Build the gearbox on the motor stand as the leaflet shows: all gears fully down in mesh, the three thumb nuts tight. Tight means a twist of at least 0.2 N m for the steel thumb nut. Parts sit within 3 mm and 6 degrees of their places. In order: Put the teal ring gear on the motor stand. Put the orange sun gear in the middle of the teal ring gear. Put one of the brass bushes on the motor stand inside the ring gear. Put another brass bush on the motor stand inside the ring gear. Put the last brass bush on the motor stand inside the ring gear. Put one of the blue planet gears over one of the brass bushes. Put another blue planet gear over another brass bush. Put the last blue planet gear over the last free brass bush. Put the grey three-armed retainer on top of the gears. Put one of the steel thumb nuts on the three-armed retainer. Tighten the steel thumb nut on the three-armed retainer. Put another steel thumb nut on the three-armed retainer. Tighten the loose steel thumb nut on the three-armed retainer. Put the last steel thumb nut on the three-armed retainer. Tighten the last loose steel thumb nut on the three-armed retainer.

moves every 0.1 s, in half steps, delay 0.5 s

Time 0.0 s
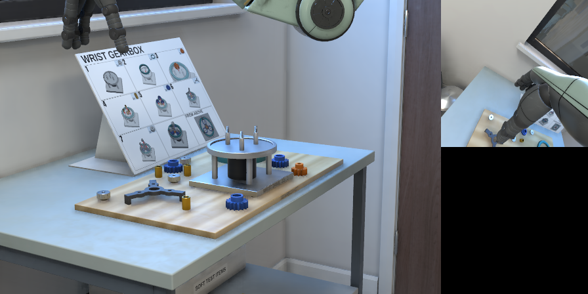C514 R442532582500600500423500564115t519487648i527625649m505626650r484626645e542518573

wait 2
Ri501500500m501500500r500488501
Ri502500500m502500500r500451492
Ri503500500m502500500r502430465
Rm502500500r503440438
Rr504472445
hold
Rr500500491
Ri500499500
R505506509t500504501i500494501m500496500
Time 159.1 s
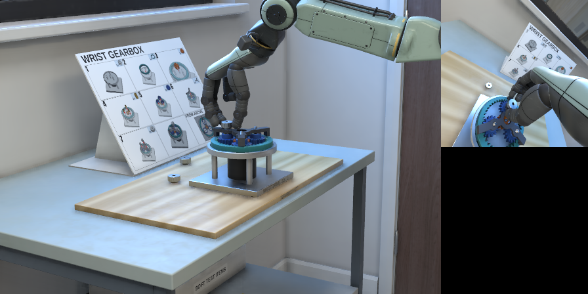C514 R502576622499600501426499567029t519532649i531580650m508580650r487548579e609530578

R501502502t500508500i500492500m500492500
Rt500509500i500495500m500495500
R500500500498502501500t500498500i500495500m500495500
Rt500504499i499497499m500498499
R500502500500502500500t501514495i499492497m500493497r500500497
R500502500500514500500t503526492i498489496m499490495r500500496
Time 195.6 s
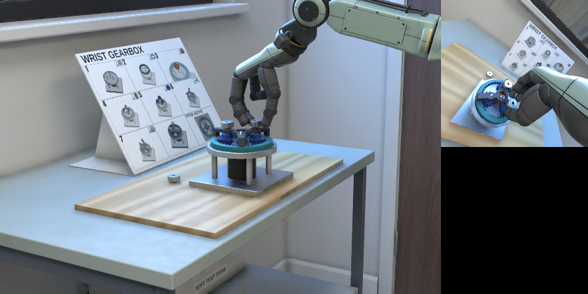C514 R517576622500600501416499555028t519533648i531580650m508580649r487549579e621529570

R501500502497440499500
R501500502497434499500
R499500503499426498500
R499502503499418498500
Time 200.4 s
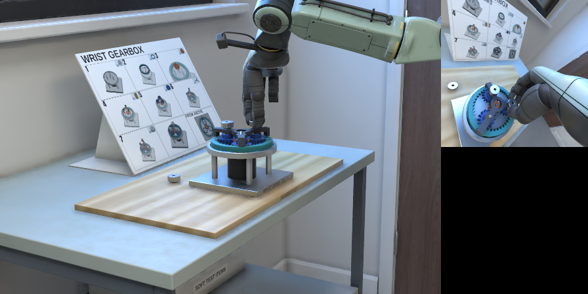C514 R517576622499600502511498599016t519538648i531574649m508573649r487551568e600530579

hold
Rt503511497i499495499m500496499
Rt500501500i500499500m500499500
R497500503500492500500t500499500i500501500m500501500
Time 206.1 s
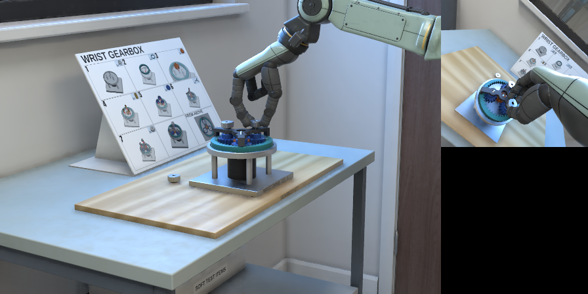C514 R517576622499600500414499551016t519537648i531573650m508573649r487551568e621529570

R497500499501562497500
R497500499499566498500
R496500499499574498500
R496500499501582497500
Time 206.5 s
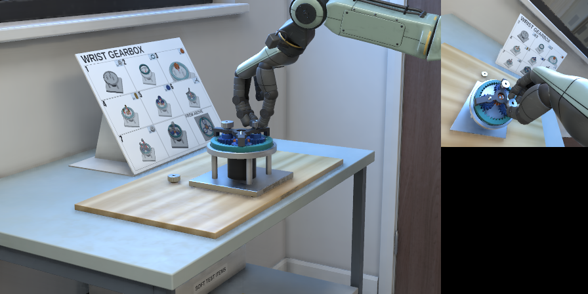C514 R517576622499600500439499579016t519538648i531573650m508573649r487551567e620529574

R496500499501580497500
R496500499499568496500
R496500501499552496500
R498500501499526498500
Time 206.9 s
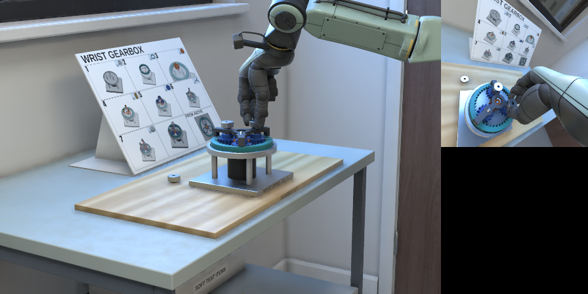C514 R517576622499600501486499599016t519538648i531573650m508573649r487551567e610530578

hold
R498500501499500498500
hold
Rt502508498i499495498m500497499
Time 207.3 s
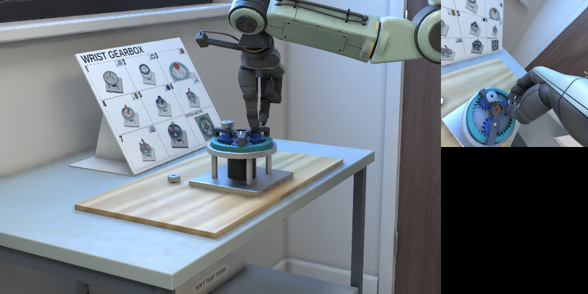C514 R516576622500600502536498593016t519538648i531573650m508574649r487551567e594530580

Rt500501500i500499500m500499500
R498500501500494500500t500499500i500501500m500501500
R498500501500484500500
R499500498500466500500t501500500i500501500m500501500
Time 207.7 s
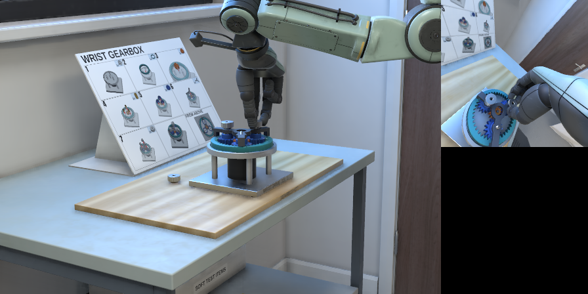C514 R516576622501600502539498592016t519538648i531573650m508574649r487551567e592530580

R499500498498438501500t501500500i500502500m500501500
R502502499498418501500t501496500i500504500m500504500
R504500501501418502500t500496500i500504500m500504500
R504498501501424502500
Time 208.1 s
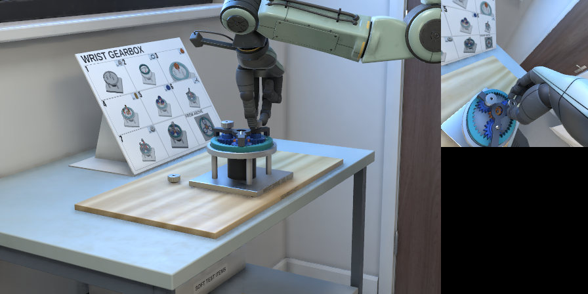C514 R516576622501600502534498594020t518535648i531574650m508575650r487551567e594530580

R502500499501430502500t500499500i500503500r500498505
R500500500501436502500r500498506
R500500500501442502500r500499506
R503500501499446503500r500499507
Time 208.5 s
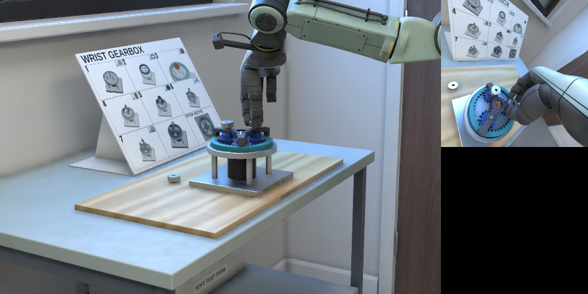C514 R516576622501600501481499598026t519533648i531578650m508579650r487551567e610530578

R503500501499450503500r500499506
R503502501499452503500r500499505
R500502500500452500500
R500500500500452500500
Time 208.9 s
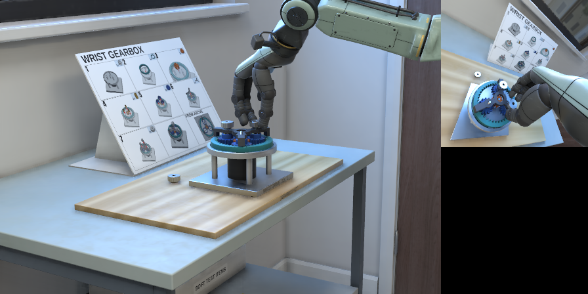C514 R516576622500600501436499577029t519532648i531580650m508580650r487550573e620529574

R501500502498450501500
R501500502498448501500
R501500502500446500500
R501500502500442500500
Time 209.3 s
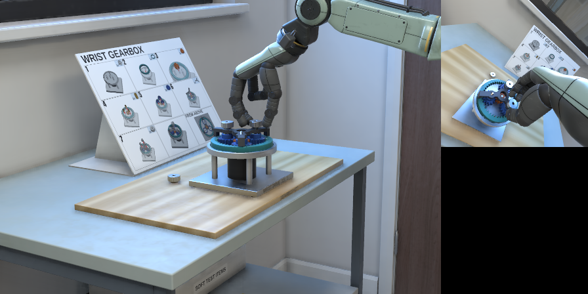C514 R517576622499600501412499548029t519532648i531580650m508580650r487548579e621529570

R501500502498438501500
R499500503498430501500
R499500503499422498500
R499500503499414498500
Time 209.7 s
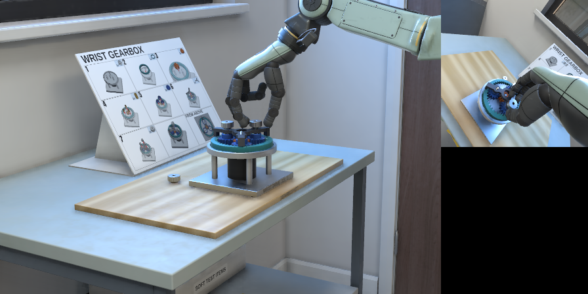C514 R517576622499600500400499510029t519532648i531580650m508580650r487548579e615530571

R501500502499406498500
R501500502499412498500
R498500501499428498500
R500500500499454496500
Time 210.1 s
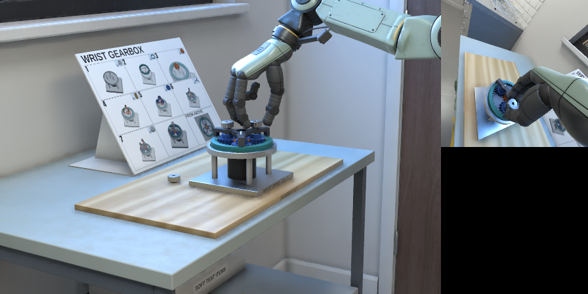C514 R517576622498600499409498458030t519532648i531580650m508580650r487548579e604530580

R500498500499482496500
hold
hold
Ri500498500m500499500
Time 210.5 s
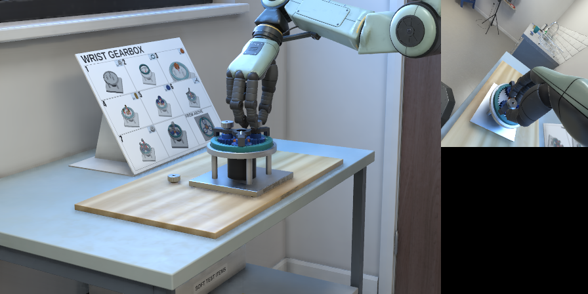C514 R516576622498600499452498412030t519532648i531581650m508580650r487548579e590528594

R502502499t501503501i500494500m500496500
Rt501504501i500493500m500495500
R502502499500502500500t501505500i500494499m500495500
R500500500500504500500t500506500m500495500
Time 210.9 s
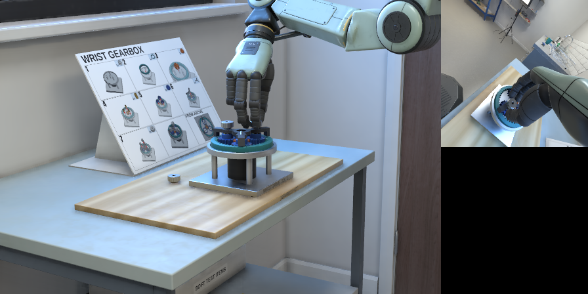C514 R516576622500600498459498409029t519532648i531581650m508580650r487548579e587527596

R501500502500512500500t500505499i499496499m500498499
R501500502500524500500t501512496i498493498m500495497r500500497
R502500499500556500500t502516494i498491497m500492496r500500496
R502500499502584499500t501513496m500493497
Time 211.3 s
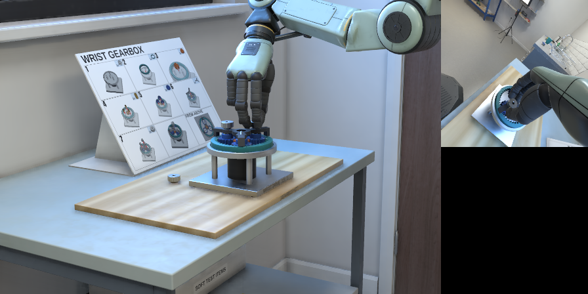C514 R517576622500600498459498409021t520535649i531574650m508576650r487548579e587528595

R502500499503592501500t502516495i498490497m499492497r500500497
R501500497503590501500t502518495i498489497m499490497r500500497
R502500499501582502500r500500497
R500500500501574502500r500501497
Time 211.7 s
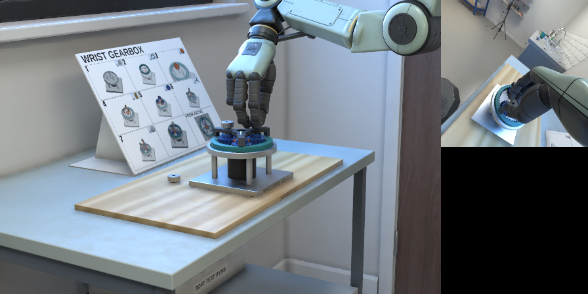C514 R517576622500600498439498421017t520538648i531573650m508575649r487548577e593529591

R500500500503566501500t502516495m500492497r500501497
R502500499503560501500t501515496i499491497m500493497r500501497
R502500499502556499500t501513496i499492497m500495497r500501497
R500500500502554499500t501512497m500495498
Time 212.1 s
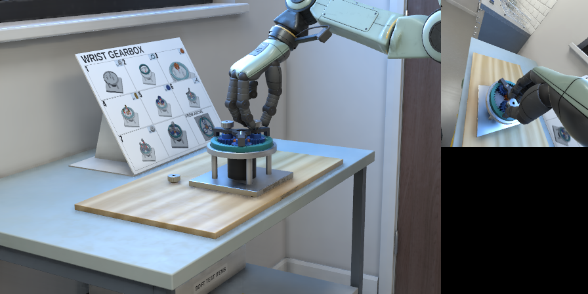C514 R517576622499600499403499476016t519538648i531573650m508574650r487548573e607530577

R500500500500552500500t501511497i498493498r500501498
R502500499500550500500r499502499
R500500500502548499500t502512497
R499500498502548499500i498492498r500501500
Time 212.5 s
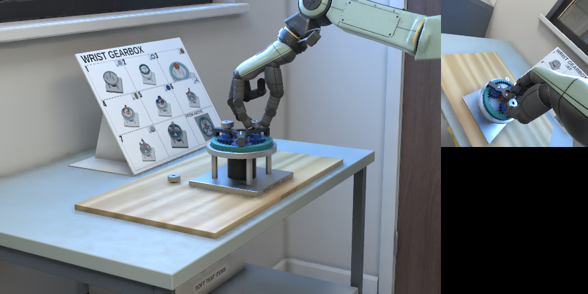C514 R517576622499600500403499523016t519538648i532573650m508574650r487550569e617529570

R500500500500550500500
R500500500500554500500
R500500500500554500500
R500502500500558500500t501511497i499493498m500495498
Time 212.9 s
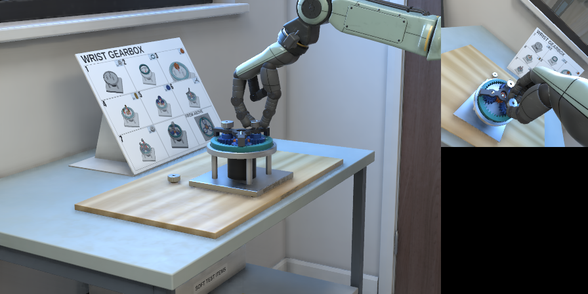C514 R517576622499600500419499558017t519538649i531573650m508574650r486552567e622529571

R500500500499566498500t501510497m500496498
R498500501499574498500
R498502501499580498500
R498500501499580498500
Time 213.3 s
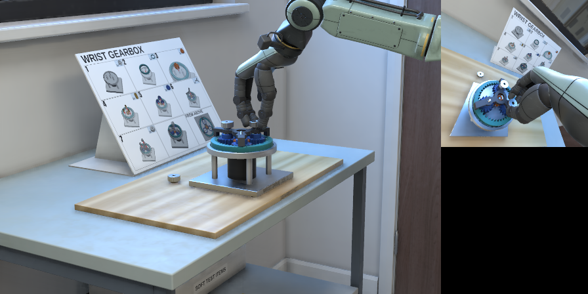C514 R517576622499600501448499585017t520537649i531573650m508574650r486552567e619529575

R498500501499570498500t501512497
R498500501499552498500t501513496i498493497m500495498
R500500500499528498500
R500500500t502513497
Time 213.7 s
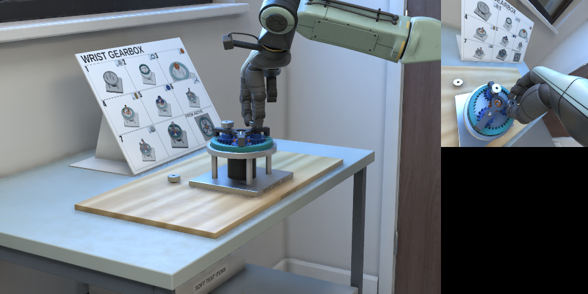C514 R516576622499600502501498600017t519537648i531572650m508574649r486552567e606530579

Rt503515496i499492498m499494498
Rt503517495i499491497m499493497
Rt502511497i499494498m500495498
R500500500500498500500t500502500i499499500m501499500
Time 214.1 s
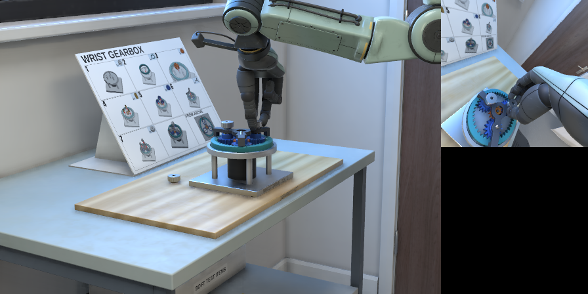C514 R516576622500600502539498592017t519537648i531572650m508574649r486552567e593530580

R500500500500494500500t500499500i499501500m501501500
R500500500500486500500m500501500
R500500500500470500500t500499500i500501500m500501500
R502500499498440501500i500501500m500501500
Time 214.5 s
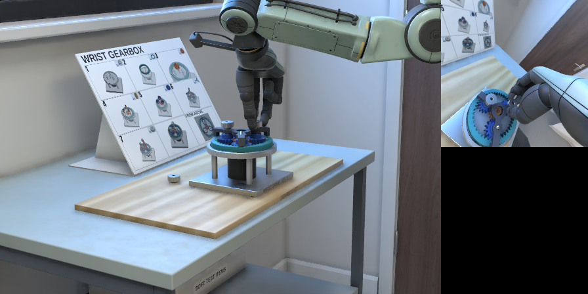C514 R516576622501600502539498592016t519537648i532572650m508574649r486552567e593530580

R502500499498418501500t499496500i500504500m500504500
R504500499501416502500i500504499m500505499
R504500499501422502500m500504500
R502500499501430502500t501500500i500503500m500501500r500498505
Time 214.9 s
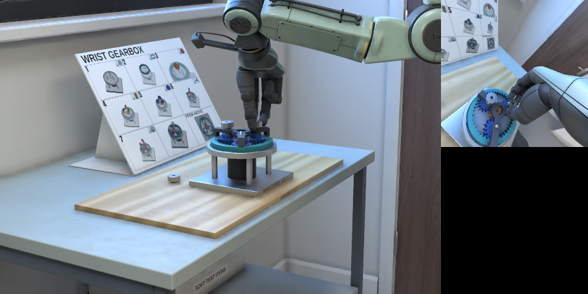C514 R516576622501600502528498596020t519535649i531574650m508575650r486552567e596530580

R499498503501436502500r500497508
R501500502501442502500r500497508
R502500499499446503500r500499506
R502500499499450503500r500499504
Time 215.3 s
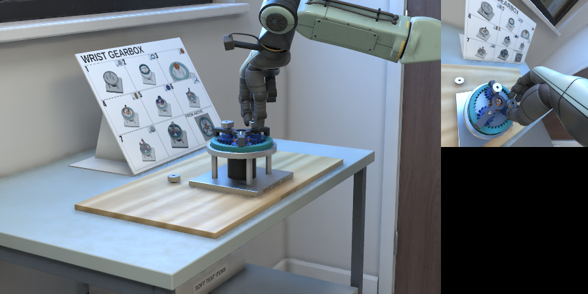C514 R517576622501600501468499595028t518532649i531578649m508580649r486552567e614530577

R501500502501452502500r500500503
R501500502501452502500
R501500502498452501500r500500501
R499500503498450501500
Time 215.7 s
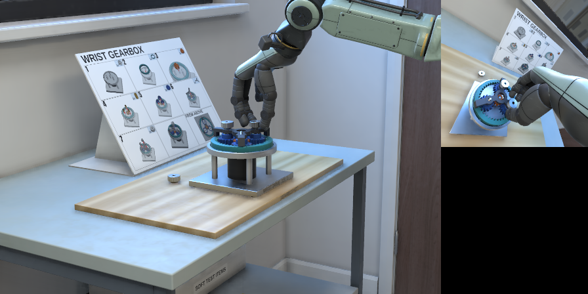C514 R517576622500600501429500571028t519532649i531580650m508580649r487549576e621529573

R499498503501448502500
R501500502501446502500
R501500502500442500500
R501500502499438498500
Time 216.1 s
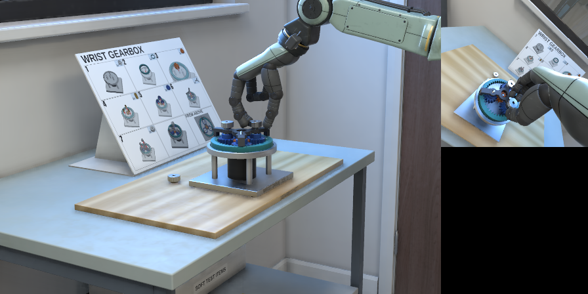C514 R517576622499600500408499540028t519532649i531580650m508580649r487548579e620529570

R500500500499432498500
R500500500497424499500
R499500503497414499500
R499500504499406498500
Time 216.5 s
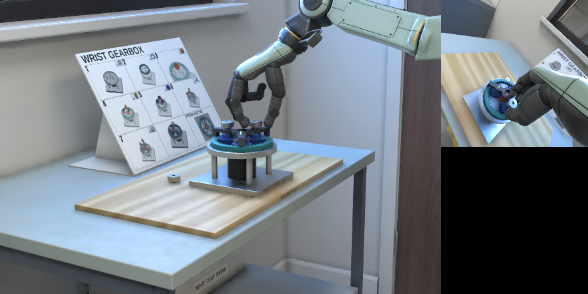C514 R517576622498600500400498499028t519532649i531580650m508580649r487548579e613530572

R499500503499412498500
R498500501499428496500
R500500500499450496500
hold
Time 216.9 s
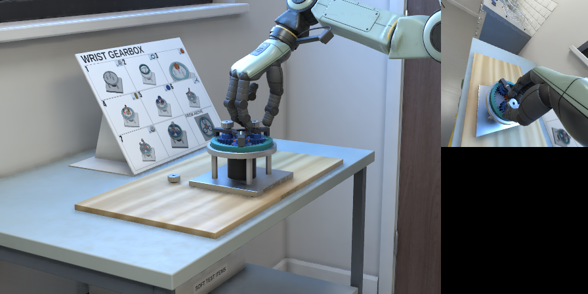C514 R517576622498600499417498445028t519532649i531580650m508580649r487548579e601530583

R502500499499496498500
hold
hold
R498498501t500504500i500497500m500497500
